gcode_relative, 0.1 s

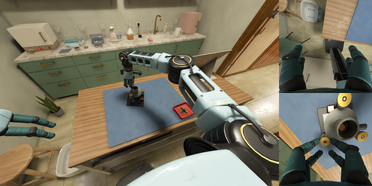R 611 -220 118, 0 -1 -100, -78 62 0, 22, tips 18 -20 131, 19 18 131, -19 16 131, -19 -15 131. L 352 214 296, 0 0 -100, 0 -100 0, 112, tips 19 66 131, 19 -66 131, -19 -66 131, -19 66 131. Base. Head -28 47. Camera 124 -37 578, 60 -33 -73, -47 -88 0

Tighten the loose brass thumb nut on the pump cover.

T1 G91 G1 X2.0 Y-2.4 Z-0.3 A0.0 B0.0 C-9.8 S3.4
T1 M100 (thumb) -0.2 4.6 -1.6
T1 M100 (index) 0.0 -6.9 -3.0
T1 M100 (middle) 0.0 -6.5 -2.8
T1 M100 (ring) 0.0 6.5 -2.8
